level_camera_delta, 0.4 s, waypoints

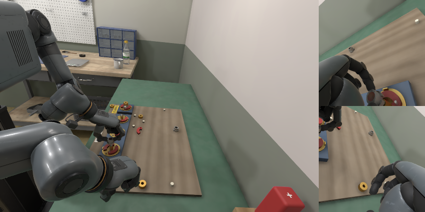R -66 404 244, 0 100 0, 66 0 75, 14, tips 18 25 108, 26 68 109, 6 44 75, -13 40 67. L -147 437 452, 3 100 1, -93 3 -37, 9, tips 17 -28 107, 25 -62 109, 6 -45 63, -13 -42 57. Base. Camera 512, 5 51 86, 100 -10 0

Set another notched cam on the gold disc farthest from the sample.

R500500500500500500499t500501499i500500500m500500500r500500499 L500512499500497499491t501495498i499508497m500500500r500501501 B500500500
